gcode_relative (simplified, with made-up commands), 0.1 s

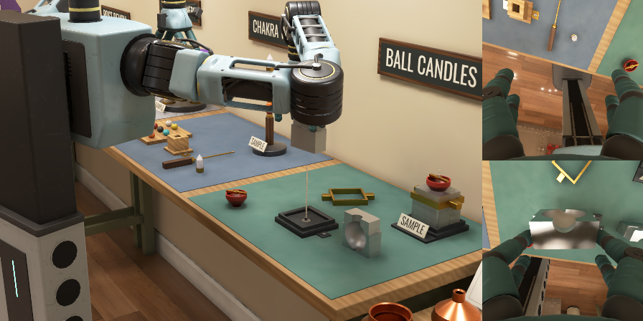R 394 -287 218, 2 0 -100, -10 -100 -1, 65, tips 19 -39 131, 19 42 131, -19 52 131, -19 -52 131. L 385 109 295, 0 0 -100, 0 -100 0, 112, tips 19 66 131, 19 -66 131, -19 -66 131, -19 66 131. Camera -776 -1222 643, 68 65 -33, 69 -73 -1

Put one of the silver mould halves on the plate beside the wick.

T1 G91 G1 X-21.5 Y-8.7 Z-3.3 A0.2 B0.0 C-2.4 S49.7
